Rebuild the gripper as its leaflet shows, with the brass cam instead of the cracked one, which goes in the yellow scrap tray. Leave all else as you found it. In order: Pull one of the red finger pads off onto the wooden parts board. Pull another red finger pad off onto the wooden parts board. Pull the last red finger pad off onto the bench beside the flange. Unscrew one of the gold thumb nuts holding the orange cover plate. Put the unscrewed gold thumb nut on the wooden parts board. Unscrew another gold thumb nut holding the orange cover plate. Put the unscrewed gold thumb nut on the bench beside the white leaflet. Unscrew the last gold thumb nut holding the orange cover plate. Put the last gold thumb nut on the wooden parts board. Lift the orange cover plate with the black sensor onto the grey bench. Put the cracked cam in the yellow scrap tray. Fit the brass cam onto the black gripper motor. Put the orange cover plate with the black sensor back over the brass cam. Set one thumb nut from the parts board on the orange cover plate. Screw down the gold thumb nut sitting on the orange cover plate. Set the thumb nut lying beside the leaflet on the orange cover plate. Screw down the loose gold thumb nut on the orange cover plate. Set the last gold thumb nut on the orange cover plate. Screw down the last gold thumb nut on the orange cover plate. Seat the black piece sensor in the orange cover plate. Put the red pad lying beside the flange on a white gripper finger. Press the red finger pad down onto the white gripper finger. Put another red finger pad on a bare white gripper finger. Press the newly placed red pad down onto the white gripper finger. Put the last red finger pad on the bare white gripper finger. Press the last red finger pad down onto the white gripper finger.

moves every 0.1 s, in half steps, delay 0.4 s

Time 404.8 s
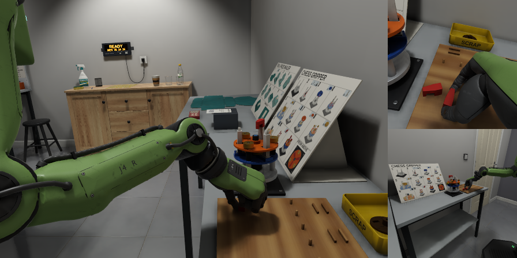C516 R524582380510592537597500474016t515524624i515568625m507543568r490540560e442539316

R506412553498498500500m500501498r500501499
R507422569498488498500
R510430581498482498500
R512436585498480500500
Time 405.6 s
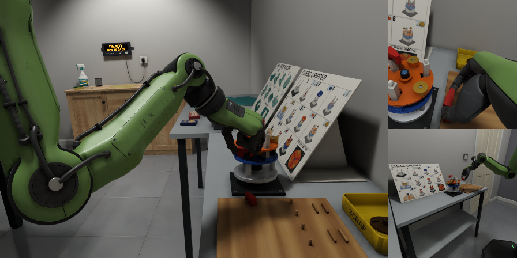C516 R526555395510593537597499475016t515524624i516568625m507544563r490542556e452542333

R504504532
R501516512502496500500
R500514502
hold
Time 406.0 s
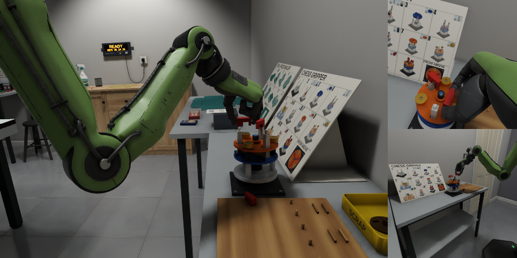C516 R528543413504592538600500491016t515524624i516568625m507544563r490542556e459543356

hold
R500502498
R500504496502504500500
R500506496504504502500t502514497m500501499r500501499
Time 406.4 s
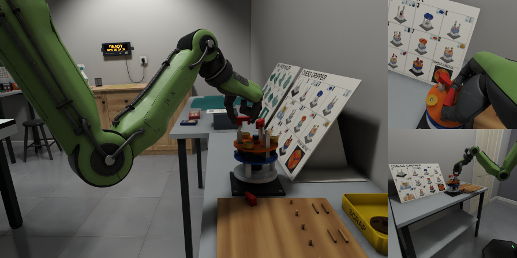C516 R529545416502592538600500494017t515524624i516568625m507544563r490542556e458543357

R498506498
R500506500
R500506502
R500508500
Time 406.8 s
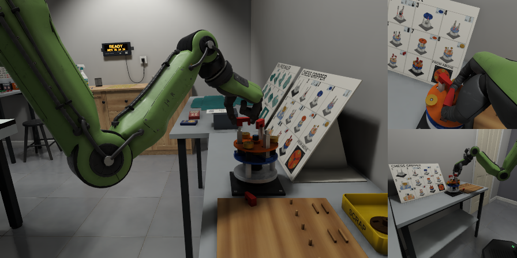C516 R529545416503592539600500492017t515524624i515568625m507545563r490542556e458543356

R500508500
R500506500
R500506500
R500506500
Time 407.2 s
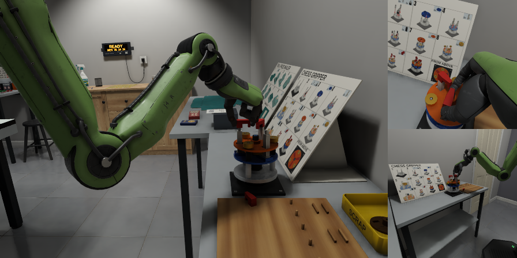C516 R529547416502592540600501492017t516524624i515568625m507545562r490543555e457543356

hold
hold
Rt501507499i501493499
Rt499500500i500499500
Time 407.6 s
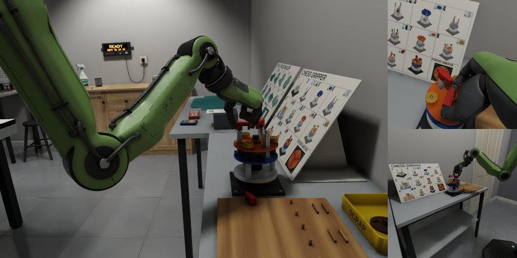C516 R529548416502592540600501492017t516524624i515568625m507545562r490543555e456544356

Rt500498500i500501500
Rt500497500i500503500
Rt500496500i500504500
Rt500495500i500506500m500499503r500499503
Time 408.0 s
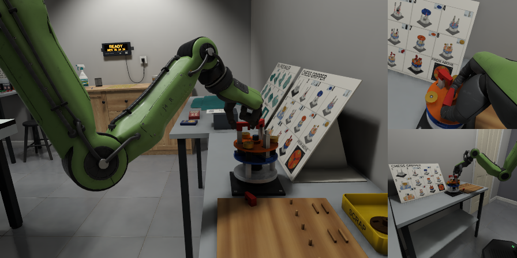C516 R529548416502592540600501492018t516524624i516568626m507545562r490543555e456544356

Rt500497500m500498507r500499505
Rm500498507r500499506
Rm500499507r500499505
Rm500500505r500499505
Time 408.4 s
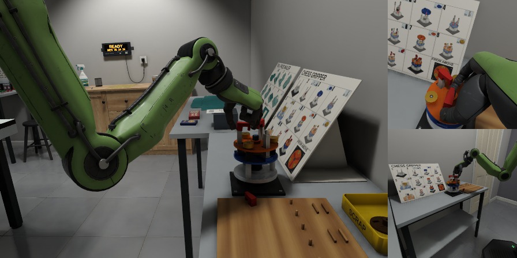C516 R529549416502592540600501492023t516520624i515572626m507545562r490543555e456544356

R500492500t499500500r500498504
R500482500m500500502r500499503
R500474500500500500500
R500472500
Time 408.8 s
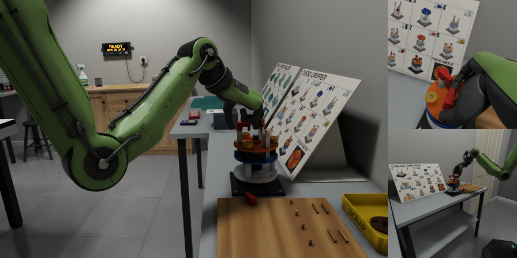C516 R529549416502592540600501492026t516518624i515576626m507543571r490542562e456544356

R496478500496496498500
R492486499488486497500
R488494499482478495500
R488498497479474492500
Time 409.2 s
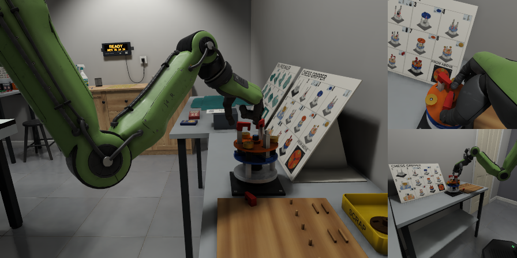C516 R529545416503592540600501492026t515518624i515576626m507543574r490540566e458543357

R486500497479472492500
R486500497479472492500
R486500497478470494500
R486500499478470494500
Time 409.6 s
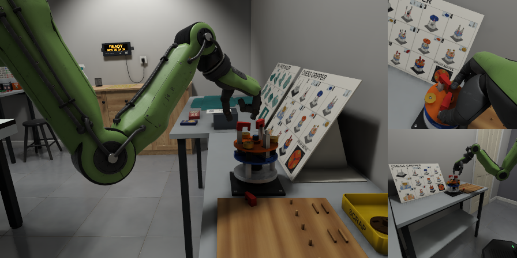C516 R527542415501595531600498503026t515518624i515576626m507543574r490540566e459542358

R486500499478470494500
R486500497478472494500
R488500497478472494500
R488500497480470494500
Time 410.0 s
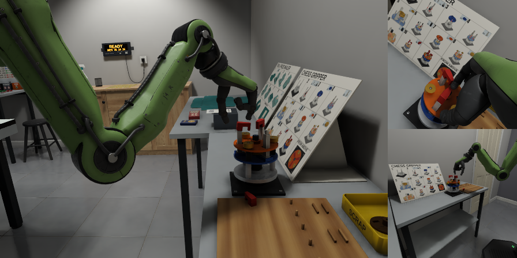C516 R524542413502599516597495525026t515518624i515576626m507543574r490540566e459543360

R488500499480470494500
R488500499480470494500
R490500499484476495500
hold
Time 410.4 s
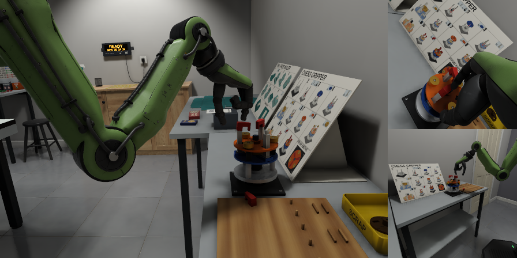C516 R522543412504600500589496545026t515518624i515576626m507543574r490540566e458543362

hold
hold
R500504500
R500506500
